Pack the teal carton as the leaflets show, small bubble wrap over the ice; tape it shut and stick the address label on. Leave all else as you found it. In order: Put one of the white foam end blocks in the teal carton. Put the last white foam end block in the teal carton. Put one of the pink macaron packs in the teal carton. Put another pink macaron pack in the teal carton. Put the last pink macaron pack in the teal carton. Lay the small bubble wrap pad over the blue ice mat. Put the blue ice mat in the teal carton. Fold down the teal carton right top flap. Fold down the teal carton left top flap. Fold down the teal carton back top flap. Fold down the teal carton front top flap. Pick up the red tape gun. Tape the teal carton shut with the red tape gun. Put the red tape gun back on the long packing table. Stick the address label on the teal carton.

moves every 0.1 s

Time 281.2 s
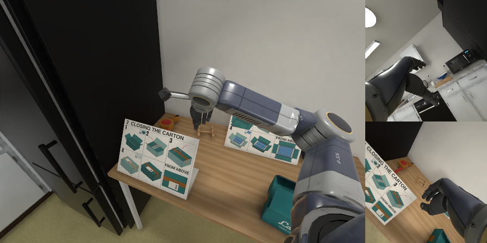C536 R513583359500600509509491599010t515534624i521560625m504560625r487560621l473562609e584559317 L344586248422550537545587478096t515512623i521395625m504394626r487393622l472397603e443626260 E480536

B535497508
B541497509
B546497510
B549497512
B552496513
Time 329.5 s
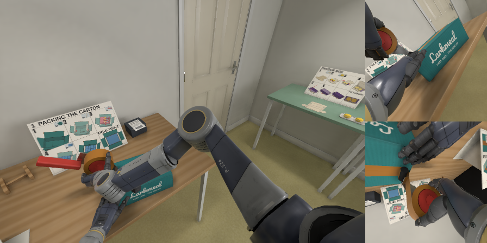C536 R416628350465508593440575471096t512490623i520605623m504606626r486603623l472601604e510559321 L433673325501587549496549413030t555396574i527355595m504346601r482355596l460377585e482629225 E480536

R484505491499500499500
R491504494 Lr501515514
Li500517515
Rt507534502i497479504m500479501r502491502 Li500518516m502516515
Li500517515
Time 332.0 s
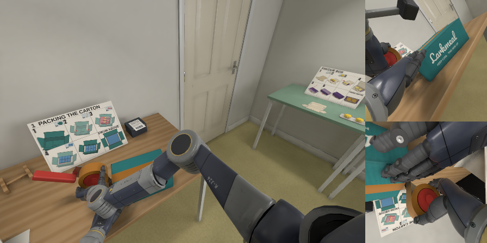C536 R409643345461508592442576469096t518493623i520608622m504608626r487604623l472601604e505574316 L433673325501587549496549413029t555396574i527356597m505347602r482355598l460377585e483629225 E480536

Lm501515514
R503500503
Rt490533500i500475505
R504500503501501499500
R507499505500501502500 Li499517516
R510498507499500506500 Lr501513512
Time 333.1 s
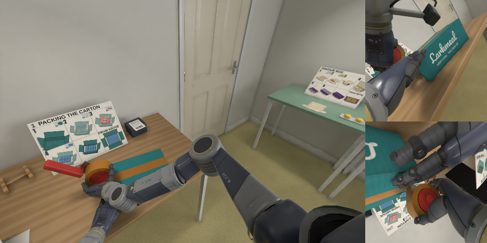C536 R415642348458506591427556462096t516493623i521608622m504608626r488604622l472601604e521583322 L433673325502587549496549413029t555396574i527356597m504347602r482355597l460377585e483629225 E480536

R509499506500500504500
hold
hold
Lr500513513
Li498518516
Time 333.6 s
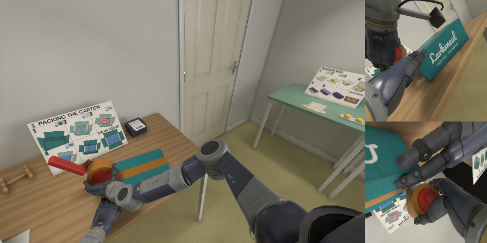C536 R416642348457505590424551461096t516493623i521608622m504608626r488604622l472601604e524587322 L433673325502587549496549413029t555396574i527356596m504347602r482355597l460377585e483629225 E480536

R501499503 L501515495
R493497499503500495500 L501507493r500513512
R484494494504500493500e471480496 L500502489r501512511
R476490489504500492500 L500503482i499516514r501512511e512492508
R476482486503500493500t495533501i498477505r501490502 L499505476r501510509e516488512
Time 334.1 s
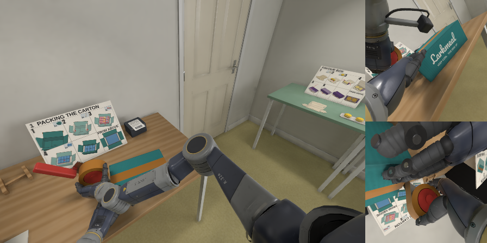C536 R410640346458505591428559463096t512492623i523607622m506608626r490605622l472601604e514580319 L433671321502589546496546412025t555396574i526361601m504351606r482359602l460377585e486627225 E480536

R483468488 L497505474r501509508e514488513
R491457493501500499500 L492503475i500513511r502507506e507493511
R495452497t498533501r500489502 L483500476e496501507
R496452498 L473497478i499504503m499509508r500492493
R496454498t500533501 L466494481i500489491m497508507r499490491
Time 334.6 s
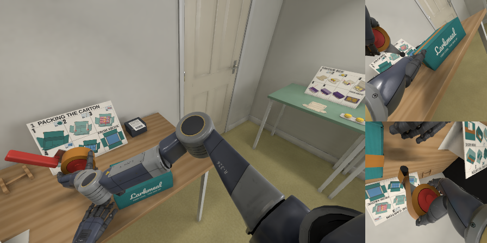C536 R405618343458505591430562464096t511491623i523608622m506609626r489605622l472601604e510563319 L426670309502590543495543410015t555396574i526373612m506359614r483366609l460377585e487625229 E480536

R496461497 L464491484i501487488m499494495
R498470498t500533501i496475504m499477500 L463490483i501490490m499490491r499494493
R499481498 L464490483i501493493m500491492
R500490499 L465490485m500493492
R501497499t499533501i498476505m500477501 L469491487r500499499
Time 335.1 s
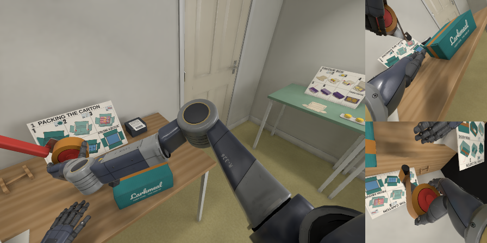C536 R403605342458505591430562464096t514491623i522608622m505609626r488605622l472601604e511554319 L404664300502591542496542409028t555396574i527357597m505348604r482355597l460377585e471634227 E480536

L476493489i500500499
L485495492i500500499
L494497496i500500499
L500499499
hold
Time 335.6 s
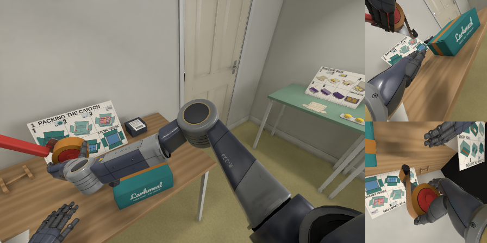C536 R403605342458505591430562464096t516492623i522609622m505609626r488605622l472601604e511554319 L398663298502591542496542409029t555396574i527357597m505347602r482355597l460377585e462637223 E480536

hold
hold
hold
R503499498 L502499499
R504498498 L503499500
R503498499
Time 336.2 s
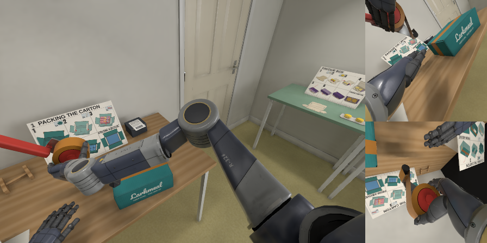C536 R404605342458505591430562464096t516492623i522609622m505609626r488605622l472601604e512554319 L399663298502591542496542409029t555396574i527357597m505347602r482355597l460377585e463637223 E480536

hold
hold
R503498499 L500498498
R511494501502497501500e511494505 L496492493502497501500e502500500
R522490504505493501500 L491484487504493502500
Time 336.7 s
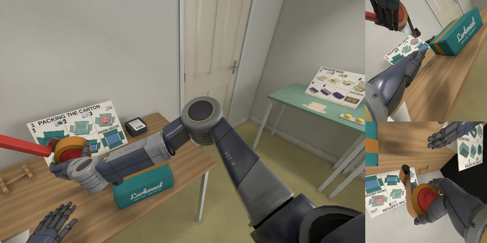C536 R406604342457504590431562464096t516492623i522609622m505609626r488605622l472601604e514552320 L398661297501590543497543410029t555396574i527357597m505347602r482355597l460377585e464636223 E480536

R535485507508489501500 L486475482505489503500
R543482508510487501500 L481468478506487504500e512494520
R545481508512486502500 L478466475507486505500e509493525
R544482508512485501500 L476465474507485505500e505494524
R544484508512485500500 L476465475507484504500e502496516
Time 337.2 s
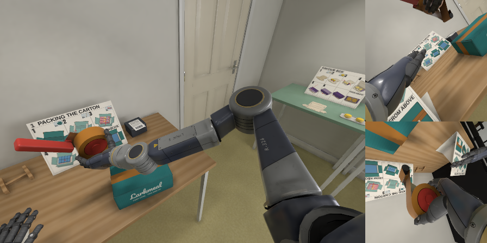C536 R425595346436488576439568460096t516492623i522609622m504609626r488605622l472601604e542549326 L386645286483584552515554417029t555396574i527357597m505347602r482355597l460377585e468633234 E480536

R543485507512485499500 L476465475508484504500e499498511
R542487505512485499500 L476465475508485505500e496497515
R541489505512485498500 L476465475507485505500e494497514
R540492505512486497500 L476465475507484505500e493500507
R539494505513487496500 L476465475508484505500
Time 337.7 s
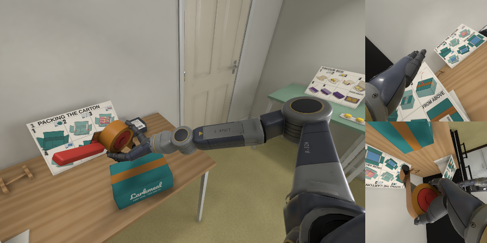C536 R449589348416477549455581462096t516492623i522609622m504609626r488605622l472601604e573553322 L370623272458573554534568435029t555396574i527357597m505347602r482355597l460377585e466632240 E480536

R538496504513487495500 L476465475508485505500
R537496503512487495500 L476465475508485505500
R537497503512487494500 L475466475508484505500
R537498503512488493500 L475466476507484505500
R537499503512489492500 L476465476507484505500
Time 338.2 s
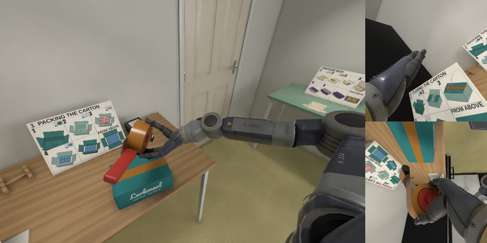C536 R468588349405479524473592472096t516492623i522609622m504609626r488605622l472601604e592556311 L357606260439562549543578454029t555396574i527357597m505347602r482355597l460377585e459635236 E480536

R537500503512489491500e516492485 L476465476508484505500
R537500503512489491500 L476467476508485505500e483508457
R536501503512490490500 L477470478507486504500
R536502503512491489500 L483476484505490504500
R536502502511491488500 L488483488503493504500
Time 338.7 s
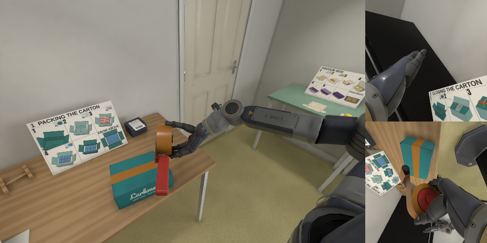C536 R490591350400498500498600493096t516492623i522609622m504609626r488605622l472601604e600551303 L344588248423551538546586476029t555396574i527357597m505347602r482355597l460377585e449638212 E480536

R536502503511492488500e509494488 L494491494502496502500
R536503504511493488500e509497488
R536504504510494487500e509499488
R536504503510494486500e508499489 L500500499
R535504502510495485500e508500489
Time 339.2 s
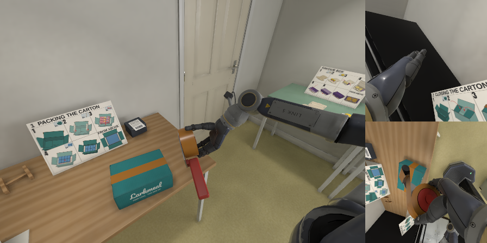C536 R510595352404525490524596514096t516492623i521609622m504609626r488605622l472601604e605549295 L342587247422550537545587479029t555396574i527357597m505347602r482355597l460377585e447638208 E480536

R535504501510496485500e507496488
R535505501509496485500e507500489
R535505502509497484500e506497489
R534505502509498483500e505499491
R534505501508499483500e504497491
